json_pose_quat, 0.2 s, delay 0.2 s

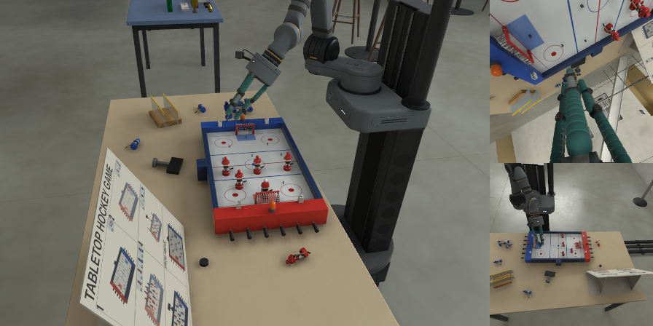R 533 82 154, 63 14 -77, -29 95 -6, 29. Base. Camera 723 1248 739, -16 -82 -55, -98 19 1
{"arm": {"position": [0.533, 0.082, 0.154], "rotation": [0.341, -0.149, 0.928, 0.022], "gripper": 0.029}, "base": [0.000, 0.000, 0.000]}

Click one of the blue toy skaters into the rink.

{"arm": {"position": [0.535, 0.105, 0.130], "rotation": [0.374, -0.041, 0.924, -0.072], "gripper": 0.021}}
